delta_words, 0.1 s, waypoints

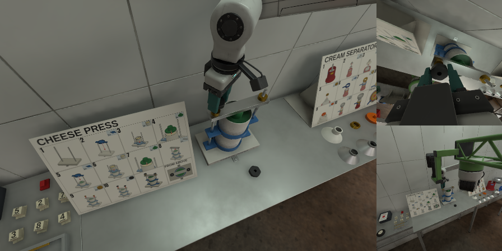R 83 379 333, 0 100 1, 62 -1 79, 41. Base. Camera 668, 0 83 56, 100 0 0

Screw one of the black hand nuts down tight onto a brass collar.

R down 12 cw 1 close 10 B500500500
